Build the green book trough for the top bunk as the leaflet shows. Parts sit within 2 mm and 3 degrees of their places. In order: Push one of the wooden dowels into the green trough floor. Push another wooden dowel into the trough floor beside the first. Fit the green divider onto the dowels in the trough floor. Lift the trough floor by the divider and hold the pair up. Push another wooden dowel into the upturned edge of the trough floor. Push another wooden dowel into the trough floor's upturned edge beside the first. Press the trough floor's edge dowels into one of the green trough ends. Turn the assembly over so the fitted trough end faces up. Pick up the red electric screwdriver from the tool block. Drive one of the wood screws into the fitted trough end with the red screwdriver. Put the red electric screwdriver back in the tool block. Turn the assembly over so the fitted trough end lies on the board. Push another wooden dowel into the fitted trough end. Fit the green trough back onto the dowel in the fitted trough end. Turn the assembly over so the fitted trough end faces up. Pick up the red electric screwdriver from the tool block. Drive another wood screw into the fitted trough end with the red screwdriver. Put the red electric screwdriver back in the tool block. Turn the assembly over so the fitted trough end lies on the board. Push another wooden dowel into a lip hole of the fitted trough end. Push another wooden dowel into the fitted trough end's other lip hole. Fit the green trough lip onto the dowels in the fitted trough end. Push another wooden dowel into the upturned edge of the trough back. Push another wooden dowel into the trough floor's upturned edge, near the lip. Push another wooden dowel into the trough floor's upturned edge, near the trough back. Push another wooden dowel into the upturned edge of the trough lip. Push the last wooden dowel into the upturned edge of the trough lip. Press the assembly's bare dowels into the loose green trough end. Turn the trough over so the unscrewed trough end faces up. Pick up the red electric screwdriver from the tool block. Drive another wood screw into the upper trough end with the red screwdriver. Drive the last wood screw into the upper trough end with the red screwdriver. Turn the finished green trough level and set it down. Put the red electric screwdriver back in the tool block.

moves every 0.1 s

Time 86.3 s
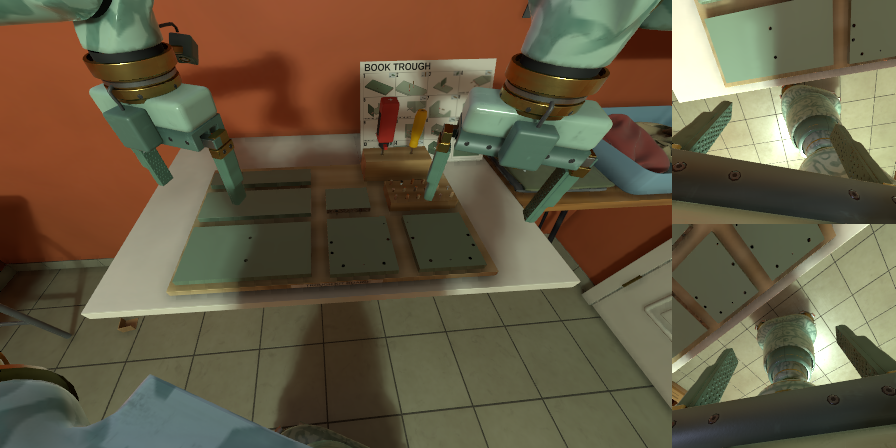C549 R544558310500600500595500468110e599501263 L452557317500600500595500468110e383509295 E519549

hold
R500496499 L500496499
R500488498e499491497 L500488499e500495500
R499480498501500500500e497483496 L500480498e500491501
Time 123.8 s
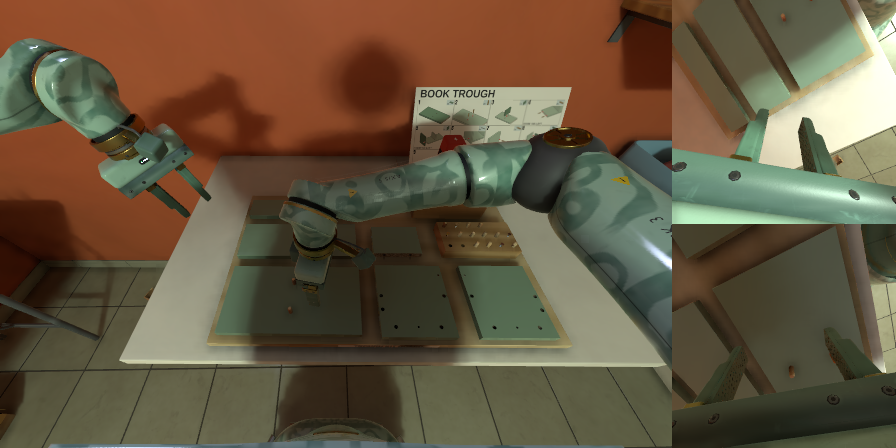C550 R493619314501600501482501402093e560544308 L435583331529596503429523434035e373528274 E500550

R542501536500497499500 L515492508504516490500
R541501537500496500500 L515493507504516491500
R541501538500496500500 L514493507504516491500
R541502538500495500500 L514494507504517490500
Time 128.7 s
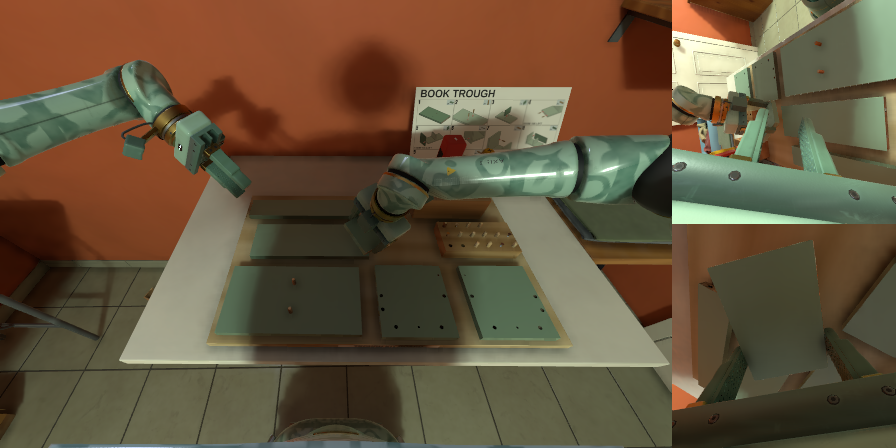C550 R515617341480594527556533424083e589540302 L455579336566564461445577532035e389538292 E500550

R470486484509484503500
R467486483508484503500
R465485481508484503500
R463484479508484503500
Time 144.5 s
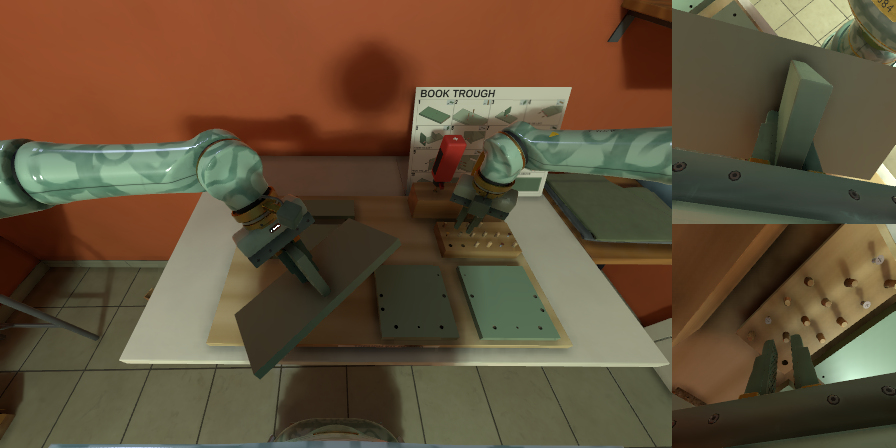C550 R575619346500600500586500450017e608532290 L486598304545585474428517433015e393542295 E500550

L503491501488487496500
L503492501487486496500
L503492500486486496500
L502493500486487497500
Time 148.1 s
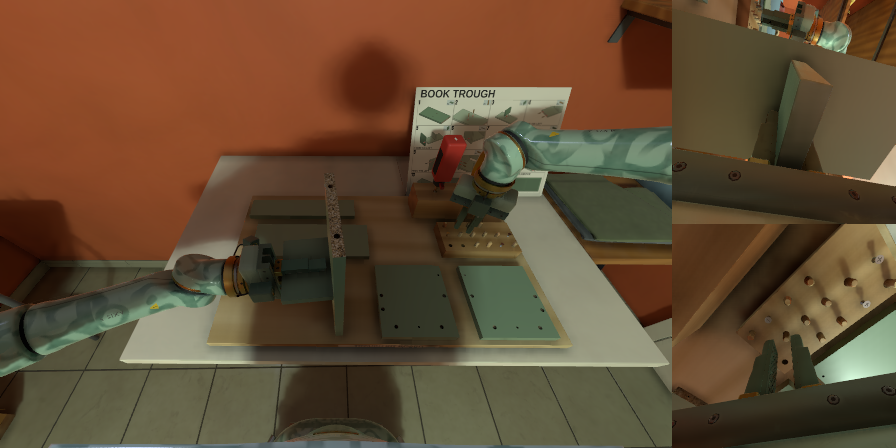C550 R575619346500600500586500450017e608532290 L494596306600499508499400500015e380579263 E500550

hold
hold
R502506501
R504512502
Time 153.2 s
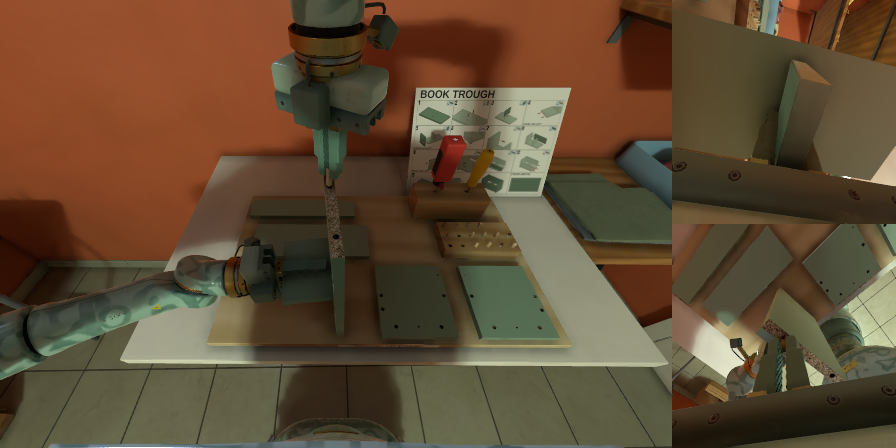C550 R496555320500600501587500450006e565496296 L494597306600498508498400500015e381580263 E500550

R500505500
R500505500
hold
R501501500
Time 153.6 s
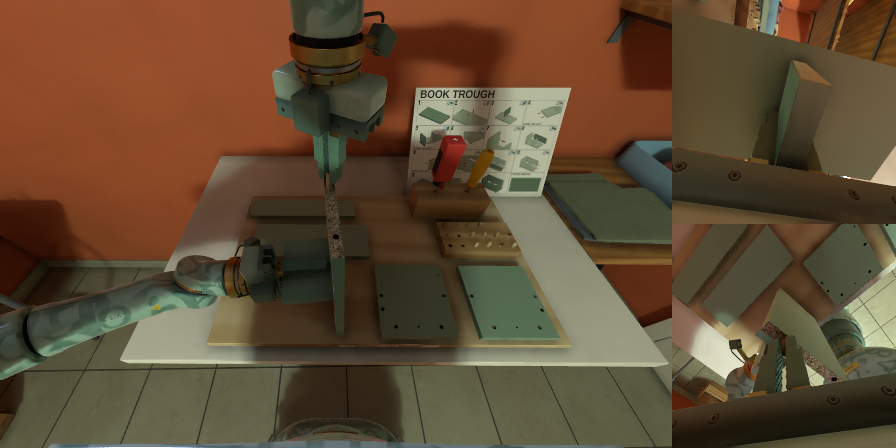C550 R496557320500600501587500450006e565496297 L494597306600498509498400500015e381580263 E500550

hold
hold
hold
hold
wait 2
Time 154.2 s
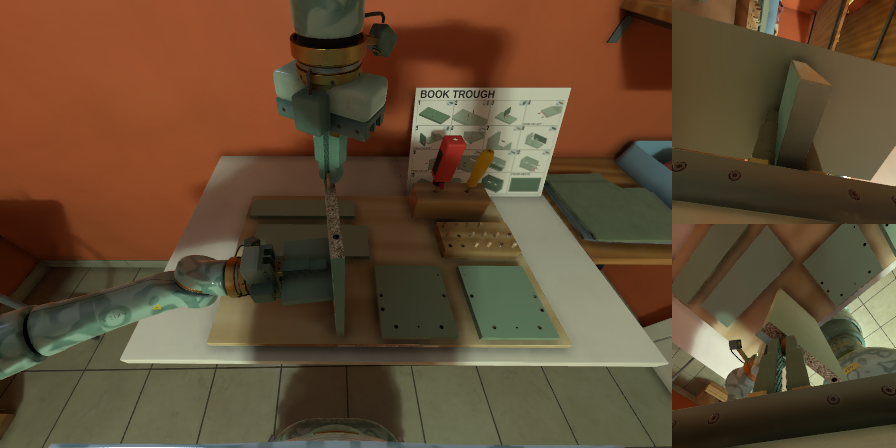C550 R496557321500600501587500450006e565496297 L494597306600498508498400500015e381580263 E500550

R500500499499500500510
R500500500499500500508
R500498500500500500500
R500490500
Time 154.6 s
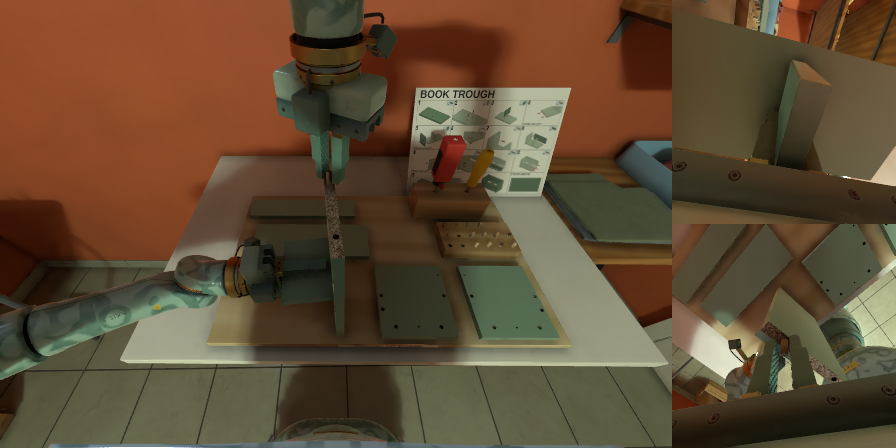C550 R496557320500600500587500450014e565496297 L494597306600498508498400500015e381580263 E500550

R500484500
R500488500
hold
hold
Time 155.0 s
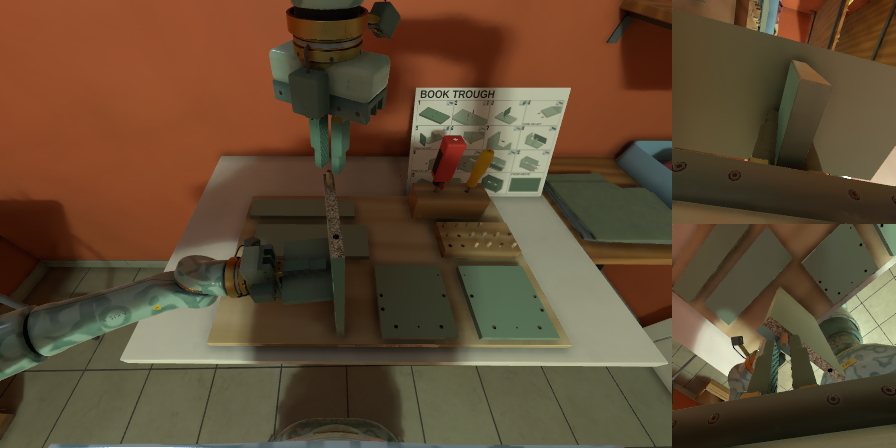C550 R496552320500600500587500450014e564494296 L494597306600498508498400500015e381580263 E500550

R500500500500500500486
hold
hold
hold
R501500499
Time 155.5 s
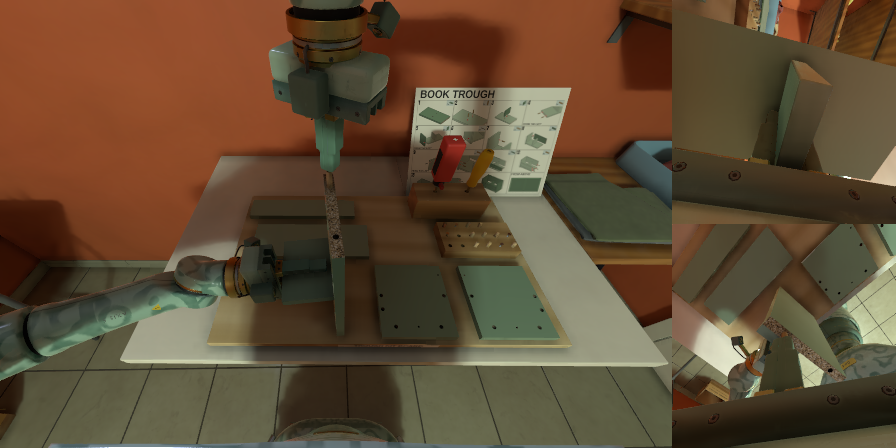C550 R496552320500600500587500450000e564494296 L494597306600498508498400500015e381580263 E500550

R501501497
R502503495
R501508497
R501512499
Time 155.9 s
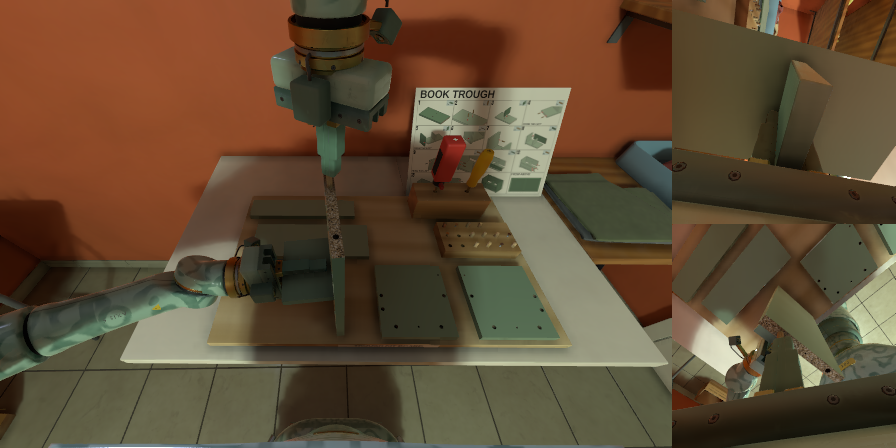C550 R497554319500600500587500450000e565495296 L494597306600498508498400500015e381580263 E500550

R500515500
R500517500
R501521500
R501523500
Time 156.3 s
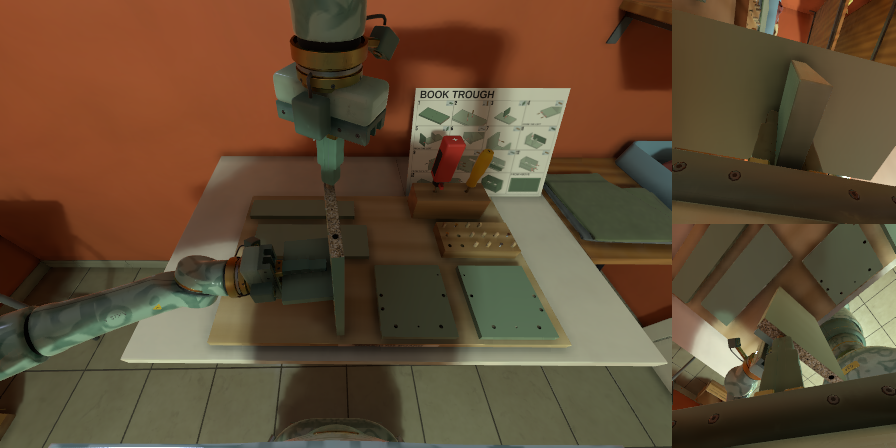C550 R496557319499600501587501450000e566497297 L494597306600498509498400500015e381580263 E500550

R502520500
R502518500
hold
hold
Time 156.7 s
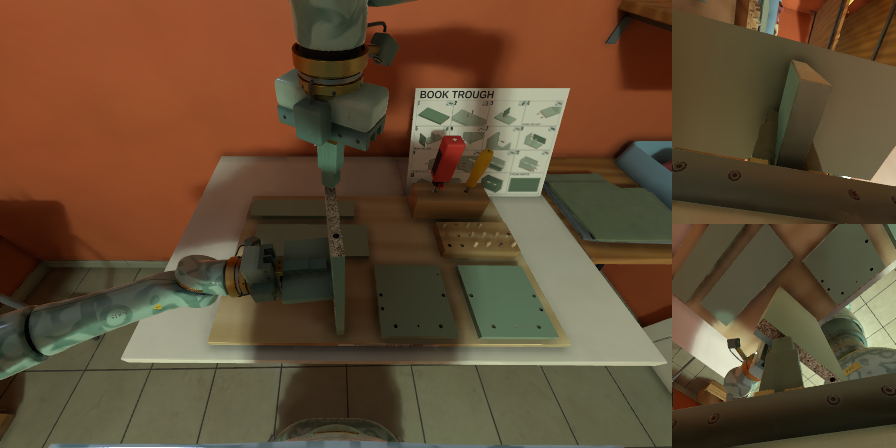C550 R496558319499600502587502450000e566497298 L494597306600498509498400500015e381580264 E500550

hold
R501503501
R504491502498501499517
R520489505499504500500
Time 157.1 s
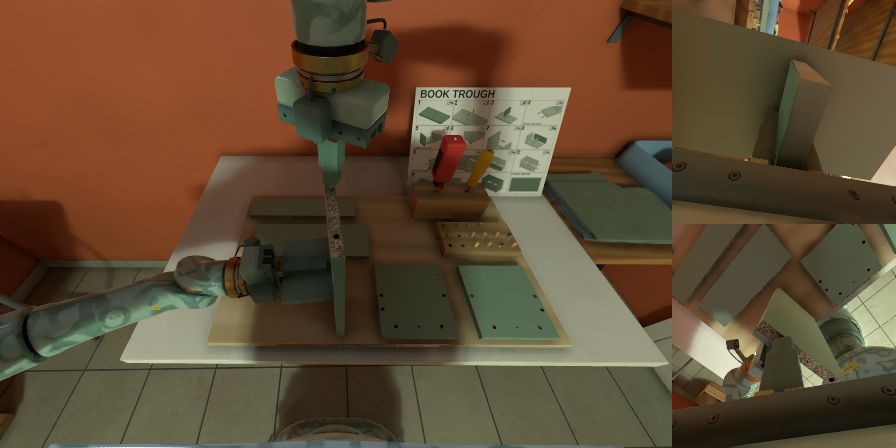C550 R497557319500600500586500449000e566496297 L494596305600498509498400500015e381580263 E500550

R539496506499508501500
R549512509498511501500
R548525511498512500500
R545531511499511499500
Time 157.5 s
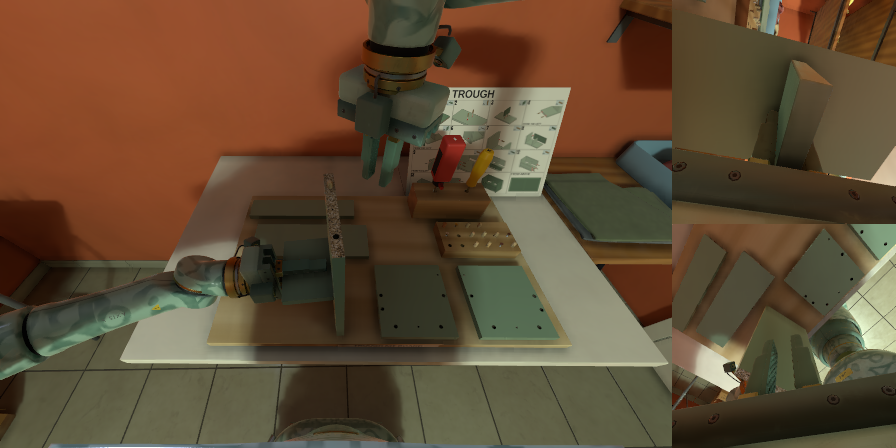C550 R513559322499600498579500439017e582500295 L494597306600498509498400500015e380580263 E500550

R544532511500510499500
R545533511500510500500
R545534511500509500500
R544534511500508499500
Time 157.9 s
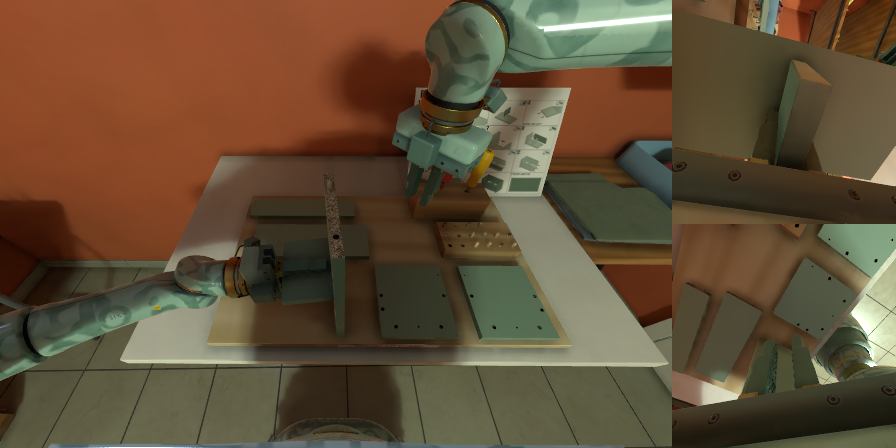C550 R534576327499600498568499427017e597508292 L494597306600498508498400500015e381580263 E500550

R543533512501508499500
R543534511501507499500
R544535511500506500500
R544535511500506500500
